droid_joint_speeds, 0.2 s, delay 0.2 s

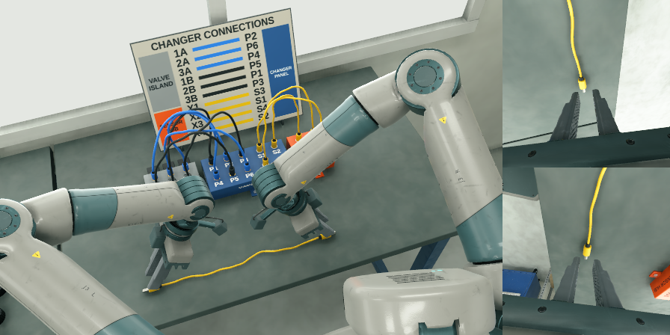R joints 117 1 -120 113 -70 84 4, 461 -68 55, 3 -50 -87, 100 6 0, 24. L joints 116 44 -124 130 -83 97 -8, 431 344 57, -13 49 -86, -99 -7 10, 24. Torso joints 594. Base. Camera -70 203 1053, 59 -11 -80, -24 -97 -4

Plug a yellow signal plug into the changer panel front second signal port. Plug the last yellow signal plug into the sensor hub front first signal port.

[-0.10, -0.03, -0.06, -0.01, -0.10, -0.05, 0.05, 0.81, -0.13, 0.00, -0.03, -0.03, -0.10, -0.06, 0.02, 0.81, 0.001, 0.000, 0.000, 0.00]
